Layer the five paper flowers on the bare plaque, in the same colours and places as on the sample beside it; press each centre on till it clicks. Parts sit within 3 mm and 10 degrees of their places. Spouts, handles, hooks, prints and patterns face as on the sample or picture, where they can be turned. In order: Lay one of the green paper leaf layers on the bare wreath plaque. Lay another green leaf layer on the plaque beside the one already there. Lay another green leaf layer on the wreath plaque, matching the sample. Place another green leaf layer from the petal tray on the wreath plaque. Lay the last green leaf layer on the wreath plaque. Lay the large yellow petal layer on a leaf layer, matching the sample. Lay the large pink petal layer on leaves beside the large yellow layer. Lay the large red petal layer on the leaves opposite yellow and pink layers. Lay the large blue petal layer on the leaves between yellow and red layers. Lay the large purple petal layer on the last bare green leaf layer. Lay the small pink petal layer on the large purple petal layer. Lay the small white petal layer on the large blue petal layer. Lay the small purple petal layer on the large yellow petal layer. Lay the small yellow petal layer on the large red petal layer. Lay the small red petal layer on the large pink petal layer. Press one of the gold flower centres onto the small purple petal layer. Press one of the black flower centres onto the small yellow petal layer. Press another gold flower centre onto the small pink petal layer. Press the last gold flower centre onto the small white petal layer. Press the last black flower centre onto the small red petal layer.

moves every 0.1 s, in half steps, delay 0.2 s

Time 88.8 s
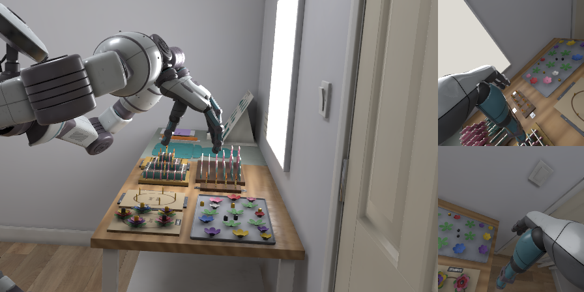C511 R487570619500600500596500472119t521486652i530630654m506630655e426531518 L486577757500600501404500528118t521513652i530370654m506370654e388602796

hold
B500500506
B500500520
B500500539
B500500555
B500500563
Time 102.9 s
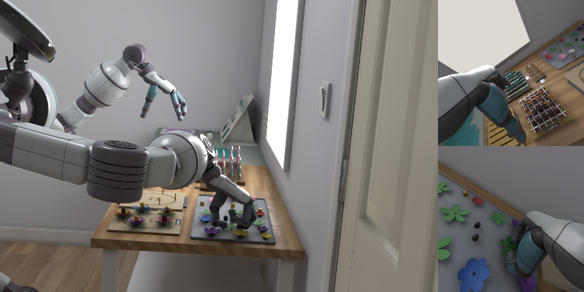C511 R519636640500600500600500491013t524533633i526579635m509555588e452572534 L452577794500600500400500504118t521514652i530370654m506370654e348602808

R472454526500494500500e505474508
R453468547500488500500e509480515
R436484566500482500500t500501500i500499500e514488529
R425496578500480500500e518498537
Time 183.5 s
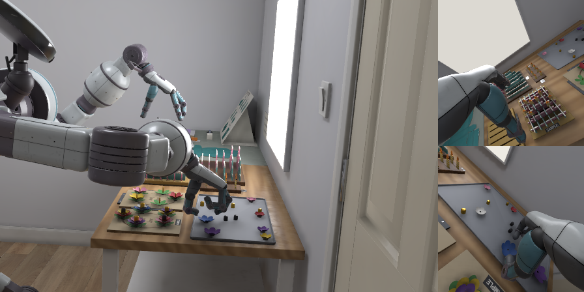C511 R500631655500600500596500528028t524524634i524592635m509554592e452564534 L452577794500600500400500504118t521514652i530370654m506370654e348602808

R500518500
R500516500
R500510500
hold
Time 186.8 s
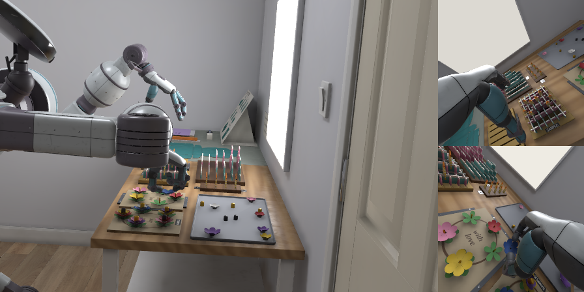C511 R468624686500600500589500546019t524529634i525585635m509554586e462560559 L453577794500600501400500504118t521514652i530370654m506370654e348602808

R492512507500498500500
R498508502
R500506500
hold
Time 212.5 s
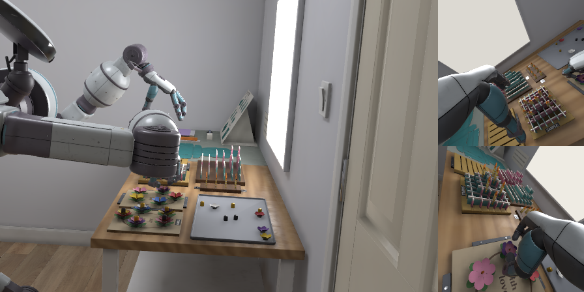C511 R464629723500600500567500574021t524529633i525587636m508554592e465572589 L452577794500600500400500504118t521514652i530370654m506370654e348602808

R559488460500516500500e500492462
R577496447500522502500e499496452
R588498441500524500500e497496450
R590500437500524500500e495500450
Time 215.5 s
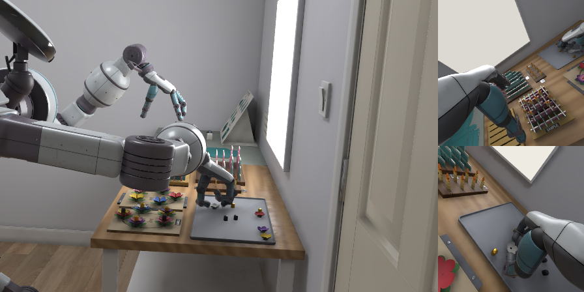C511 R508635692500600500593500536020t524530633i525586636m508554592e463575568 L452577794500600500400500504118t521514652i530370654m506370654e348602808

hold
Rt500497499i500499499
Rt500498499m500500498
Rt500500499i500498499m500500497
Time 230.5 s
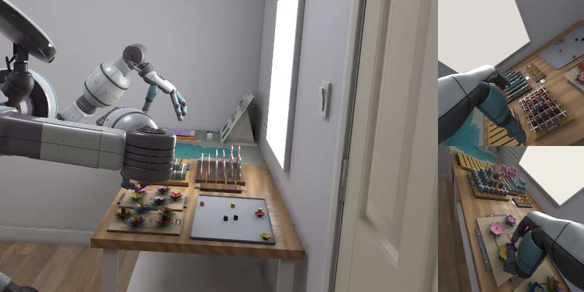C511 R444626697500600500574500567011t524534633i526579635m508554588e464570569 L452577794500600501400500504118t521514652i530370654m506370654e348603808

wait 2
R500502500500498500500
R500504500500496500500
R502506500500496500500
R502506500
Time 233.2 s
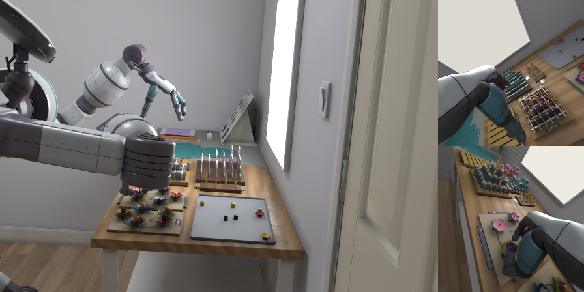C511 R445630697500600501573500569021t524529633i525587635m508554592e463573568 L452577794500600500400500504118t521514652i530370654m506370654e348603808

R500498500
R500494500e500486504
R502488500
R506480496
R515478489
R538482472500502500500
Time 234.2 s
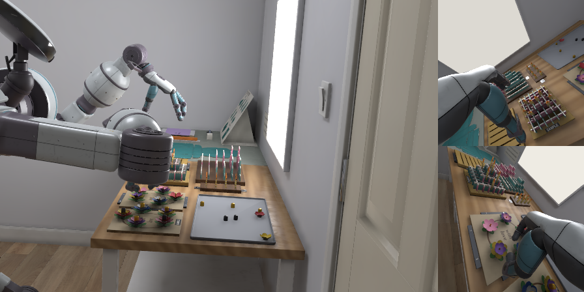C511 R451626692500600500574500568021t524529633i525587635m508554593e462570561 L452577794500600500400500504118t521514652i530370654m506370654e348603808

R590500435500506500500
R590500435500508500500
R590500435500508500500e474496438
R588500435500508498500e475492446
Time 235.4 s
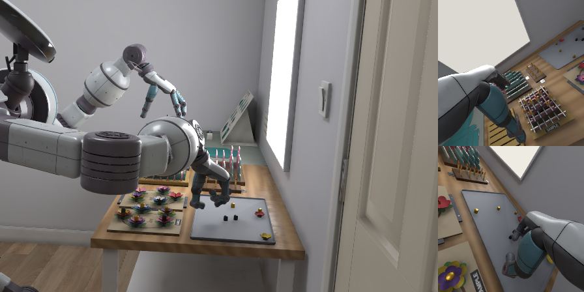C511 R505626653499600500583500556021t524529633i525587635m508554593e449567528 L452577794500600500400500504118t521514652i530370654m506370654e348603808

R590500437500508500500
R590498437500508498500
R586502437498506498500e498498498
R578506443500506498500e500496500
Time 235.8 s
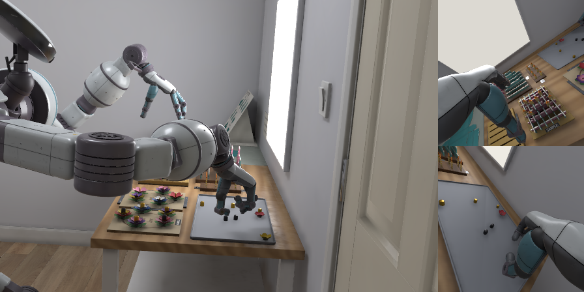C511 R523625640499600500585500552021t524529633i525587635m508554593e447567524 L452577794500600501400500504118t521514652i530370654m506370654e348603808

R567508452500506498500
R546516465
R531518478
R515520489
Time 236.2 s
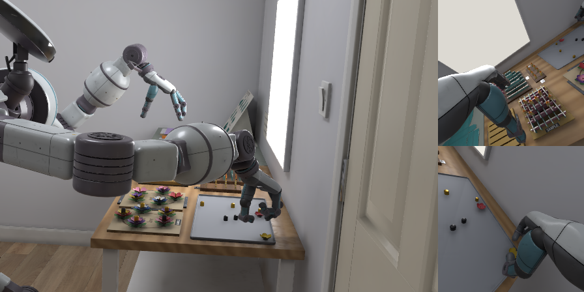C511 R539626629500600500587500549021t524529633i525587635m508554593e446567524 L452577794500600501400500504118t521514652i530370654m506370654e348603808

R506518496
R500512500500502500500
R500506500
R500502500
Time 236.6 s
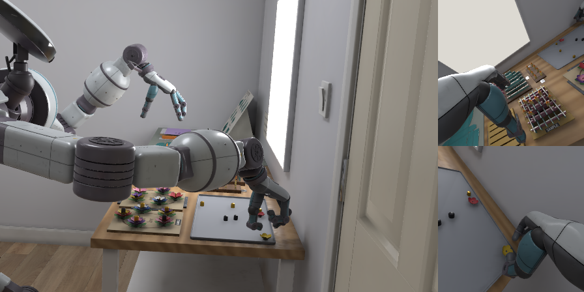C511 R543630625500600500588500548021t524529633i525587635m508554593e446569524 L452577794500600501400500504118t521514652i530370654m506370654e348602808

hold
hold
R500506502500498500500
R498510502500496500500
R498518500500496500500
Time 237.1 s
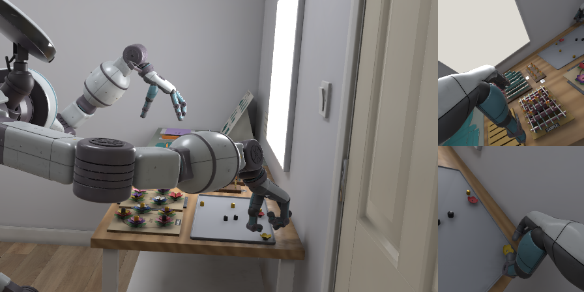C511 R543631625500600500588500547021t524529633i525587635m508554593e446570525 L452577794500600500400500504118t521514652i530370654m506370654e348602808

R500518498500496500500
R500518500
R500510500
R500506500
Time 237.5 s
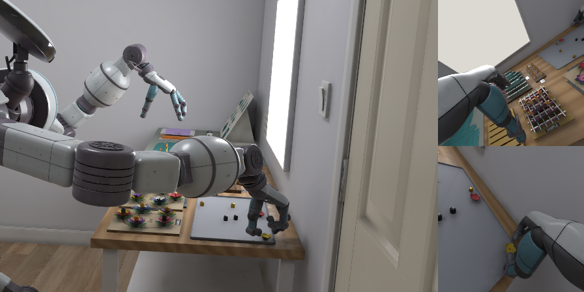C511 R543634625500600500587500550021t524529633i525587635m508554593e446571525 L452577794500600500400500504118t521514652i530370654m506370654e348602808

hold
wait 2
Rt500504500i501496500
Rt500505500i501495500
Ri501495500
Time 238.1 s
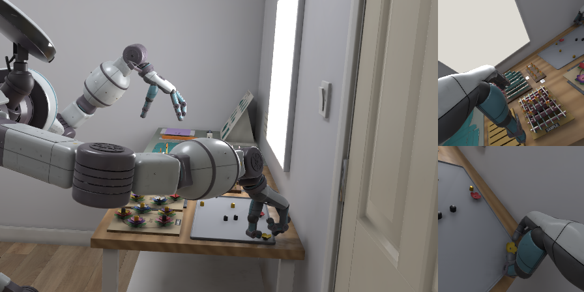C511 R543635625500600500587500550021t524529633i525587635m508554593e446572525 L452577794500600500400500504118t521514652i530370654m506370654e348602808

Rt500503500i500495500
Ri500497500
Rt500498500i500499500
Ri500499499m500500498
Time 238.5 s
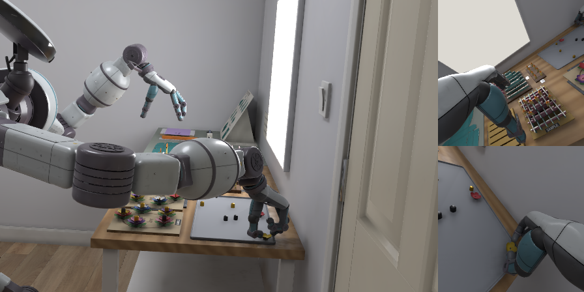C511 R543635625500600500587500550013t524534633i526581635m508554593e446572525 L452577794500600500400500504118t521514652i530370654m506370654e348602808

Rt500499499m500500497
Rt500501499i500498499m500500497
Rm500500497
Rt500500501i500501500m500500503
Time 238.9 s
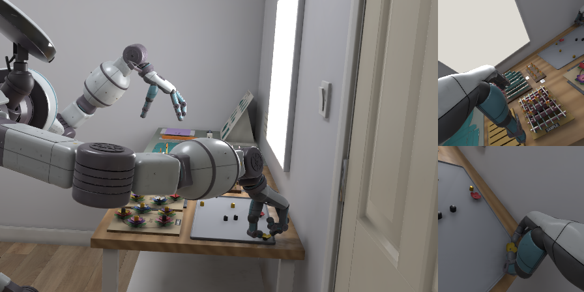C511 R543635625500600500587500550014t524532633i526579635m508554591e446572525 L452577794500600500400500504118t521514652i530370654m506370654e348602808

Rt500501500i500499500m500500502
Rm500501500
Rm500500497
R500498500
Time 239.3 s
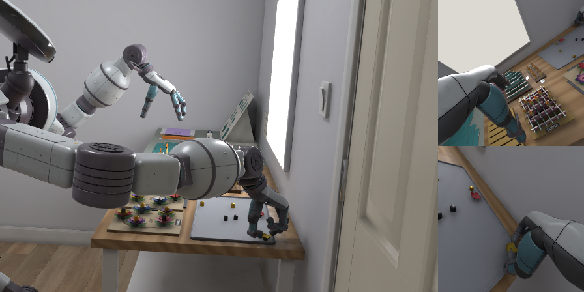C511 R543635626500600500587500550013t524533633i526579635m508554592e446572525 L452577794500600500400500504118t521514652i530370654m506370654e348602808

Rm500500498
R500496500t500501500
R500494500
R500482500i500499500
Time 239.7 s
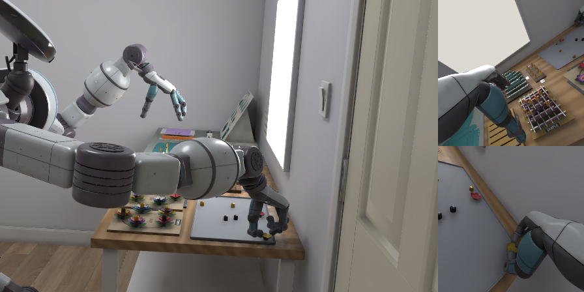C511 R543635626500600500587500550012t524534633i526579635m508554588e446572525 L452577794500600500400500504118t521514652i530370654m506370654e348602808

R498470502e500478498
R494456506
R487452515t500501500i500498500
R468462538500498500500
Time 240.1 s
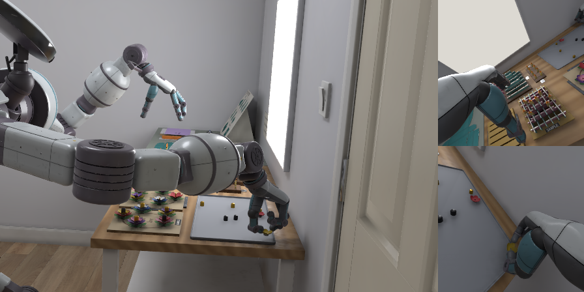C511 R543631626500600500587500550012t524534633i526579635m508555588e446570524 L453577794500600501400500504118t521514652i530370654m506370654e348602808

R450476561500494500500
R435490578498494500500e515490523
R429496586498494500500e516490527
R424500591500494500500e518494531
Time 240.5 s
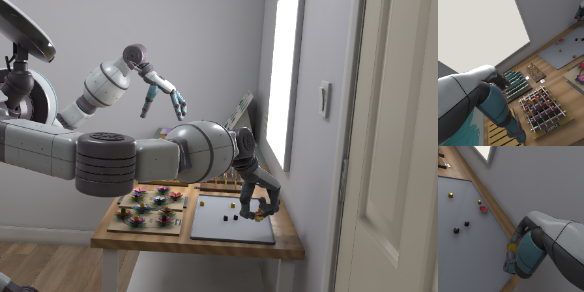C511 R535624634500600500585500552012t524534634i526578636m508555588e447567525 L452577794500600501400500504118t521514652i530370654m506370654e348602808

R424502589500492500500e520498535
R424502589500492502500e522500539
R426500588500494502500e523500546
R426500590502494500500e523500548
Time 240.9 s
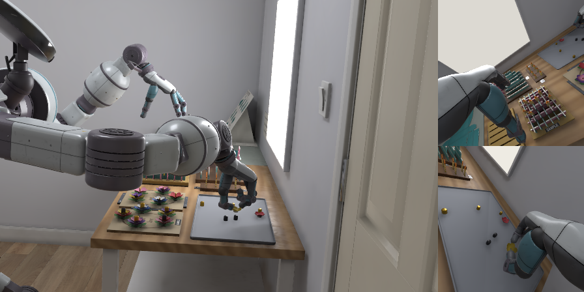C511 R520624652501600500583500556012t524534634i526578636m508555588e451565531 L452577794500600501400500504118t521514652i530370654m506370654e348602808

R424500589500494500500
R424500589500492500500
R424498589500492502500e524500562
R426500590500492502500e524500566
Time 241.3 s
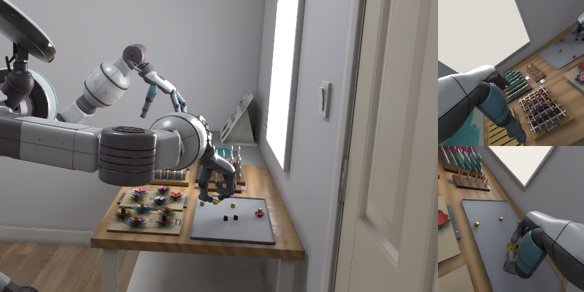C511 R505624670500600500581500559011t524534634i526578636m508555588e455565541 L452577794500600501400500504118t521514652i530370654m506370654e348602808

R424500589500494500500e524498572
R424502589500494500500e521502573
R426500588500494500500e519502575
R433502580500494500500e516504571
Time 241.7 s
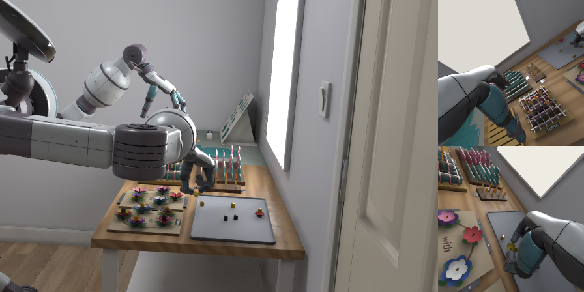C511 R490624689500600500578500563011t524534634i526578636m508555588e460566554 L452577794500600501400500504118t521514652i530370654m506370654e348602808

R444506569500494500500e512506563
R461510548e507506547
R474512528e504508528
R487512513e503508514
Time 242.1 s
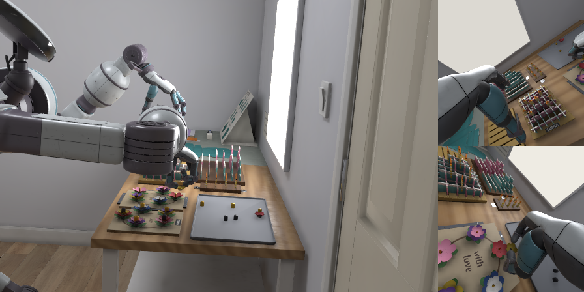C511 R478624704500600499575500566011t524534634i526578636m508555588e464566569 L452577794500600501400500504118t521514652i530370654m506370654e348602808

R494510506e502508504
R500508502e500504500
hold
hold
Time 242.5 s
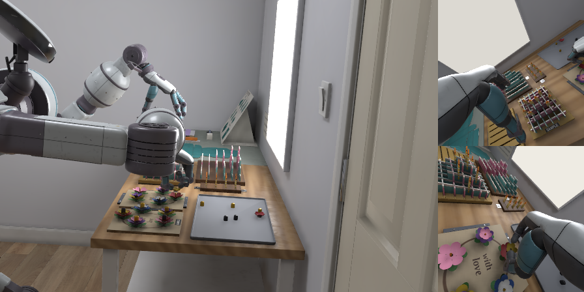C511 R475627707500600500575500566011t524534634i526578636m508555588e464568574 L452577794500600500400500504118t521514652i530370654m506370654e348603808

hold
hold
R500500500500492500500
R500500500500482500500
R502502500500480500500
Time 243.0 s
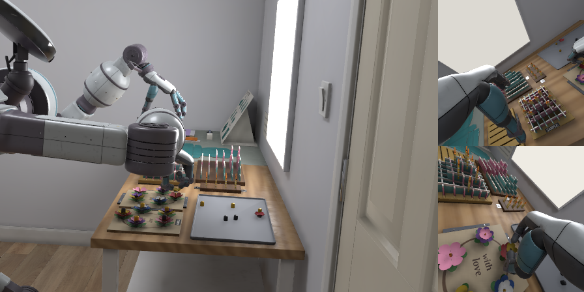C511 R475627707500600500575500566011t524534634i526578636m508555588e464568574 L452577794500600500400500504118t521514652i530370654m506370654e348602808

R500504500502488500500
R500506500
R500508500
R500510500
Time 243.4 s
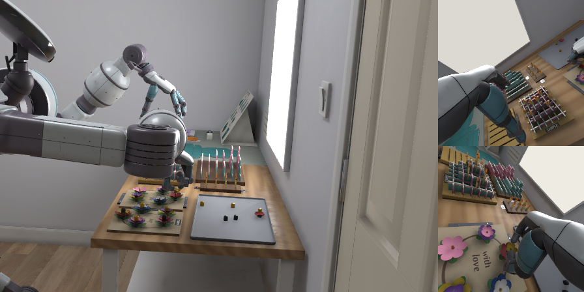C511 R475628707500600500567500574011t524534634i526578636m508555588e464568572 L452577794500600500400500504118t521514652i530370654m506370654e348602808

R500510500
R500508500
R500508500
R500508500
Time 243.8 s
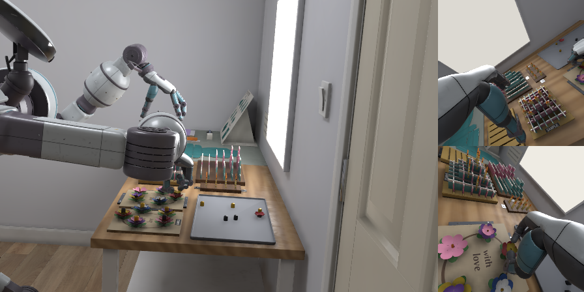C511 R475629707500600500567500574011t524534634i526578636m508555588e464570571 L452577794500600500400500504118t521514652i530370654m506370654e348602808

hold
hold
hold
Ri500499500
Rt501500500i500499500
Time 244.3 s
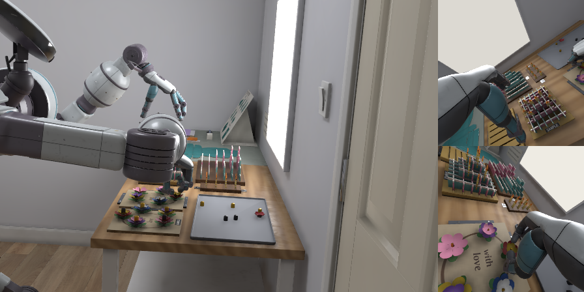C511 R475631707500600500567500574011t524534634i526578636m508555588e464571571 L452577794500600500400500504118t521514652i530370654m506370654e348602808

Rt500499500i500501500
hold
Rt500498500i500502500
Rt500496500i499506500m500500502
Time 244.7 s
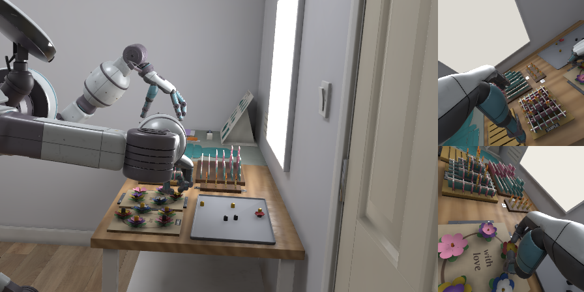C511 R475631707500600500567500574012t525534634i526578636m508555588e464571571 L452577794500600500400500504118t521514652i530370654m506370654e348602808

Rt500494500i499508499m500500503
Rt499497499m500500504
hold
Rt500501500i500501500
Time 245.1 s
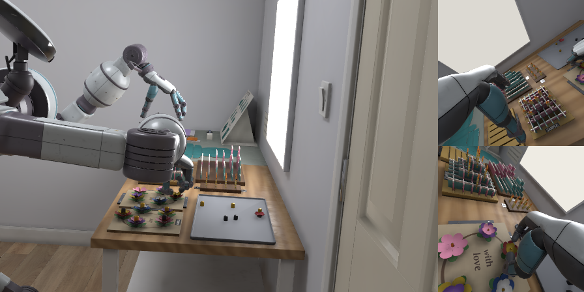C511 R475631707500600500567500574019t525530634i525584635m508554590e464571571 L452577794500600500400500504118t521514652i530370654m506370654e348602808

Rm500500501
hold
R500496500
R500490500
R502484498
R508480497e500482494
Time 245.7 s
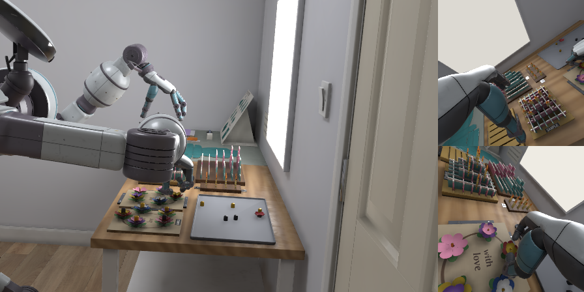C511 R475630707500600500567500574021t524529633i525587635m508554593e464570571 L452577794500600500400500504118t521514652i530370654m506370654e348602808

R527480488498498500500e499478486
R554484477e497484478
R578492467500498500500e496492470
R591500462e494498466
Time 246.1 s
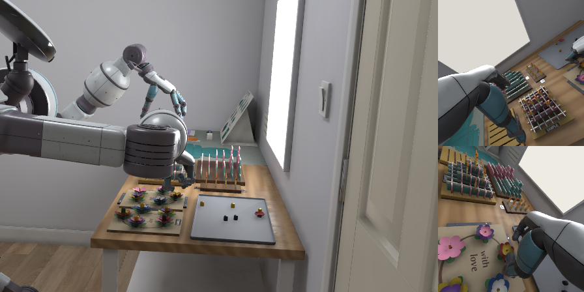C511 R477627706500600500567500574021t524529633i525587635m508554593e464567570 L452577794500600500400500504118t521514652i530370654m506370654e348602808

R595500460500498500500e494500468
R597498458500496500500e494502472
R597500458e495502478
R597498458502498500500e495502482
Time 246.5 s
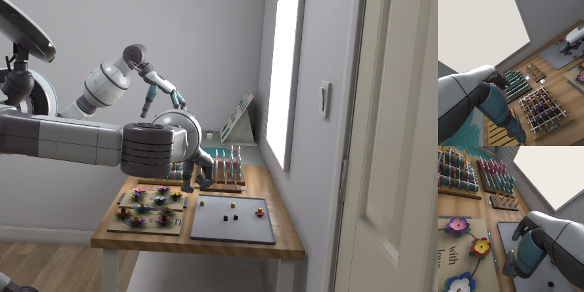C511 R494626699500600500566500575021t524529633i525587635m508554593e463566564 L453577794500600501400500504118t521514652i530370654m506370654e348602808

R597500460502498500500e497504488
R597500458e498506494
R595500460500498498500e500508498
R597500460500498498500e500508502
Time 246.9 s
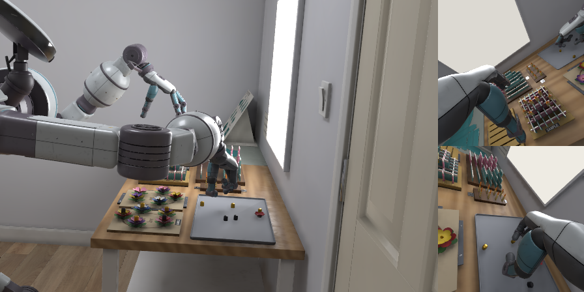C511 R514625690500600500564500577021t524529633i525587635m508554593e462567560 L452577794500600501400500504118t521514652i530370654m506370654e348602808

R591502462500496498500e502508508
R580506465e501512510
R562512474e501514510
R541518483500500500500e501512510
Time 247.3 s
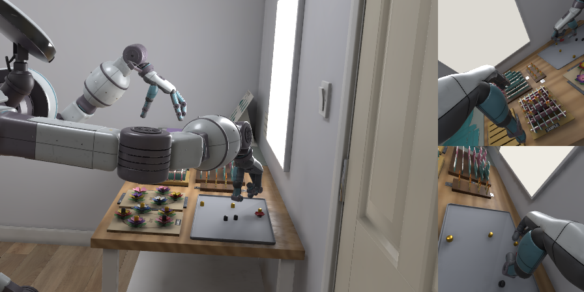C511 R533626682500600500562500578021t524529633i525587635m508554593e462568561 L452577794500600501400500504118t521514652i530370654m506370654e348602808

R523520489
R510520495
R504516498
hold
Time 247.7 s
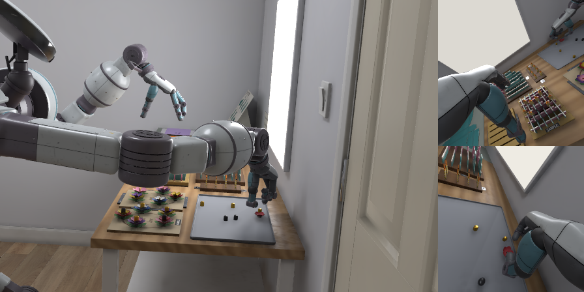C511 R542629678499600500562500579021t524529633i525587635m508554593e462571563 L453577794500600501400500504118t521514652i530370654m506370654e348602808

R500502500
hold
hold
R500506500500498500500
R498512500
